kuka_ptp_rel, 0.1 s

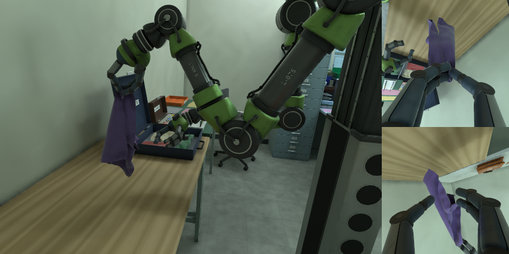R joints 1 -12 108 36 -36 -139, 529 -72 1007, 38 83 -40, -87 47 14, 40, tips 0 -29 145, 12 28 147, -12 28 146. L joints -16 21 126 -21 -93 -137, 600 91 1233, 38 -26 -89, 83 52 21, 0, tips 0 16 143, 12 1 145, -12 2 144. Torso joints 745. Base. Camera 291 768 1356, 14 -94 -31, -99 -16 5

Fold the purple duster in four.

R: PTP_REL {A1 -0.05, A2 0.03, A3 0.06, A4 -0.16, A5 -0.05, A6 0.17}
R: GRIP(39.8)
L: PTP_REL {A1 0.14, A2 -0.91, A3 0.24, A4 0.19, A5 1.22, A6 0.56}
